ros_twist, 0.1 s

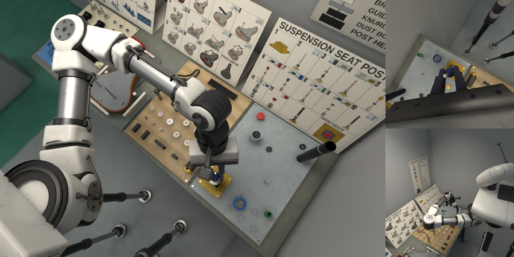R 470 -204 214, -35 -31 -88, -64 77 -1, 20. Base. Camera 423 -232 790, 19 26 -95, 60 -80 -9

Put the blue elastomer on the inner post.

twist: {linear: {x: 0.000, y: 0.000, z: 0.000}, angular: {x: 0.00, y: 0.00, z: 0.00}}
gripper: {position: 0.035}
cmd_vel: {linear: {x: 0.000, y: 0.000}, angular: {z: 0.00}}
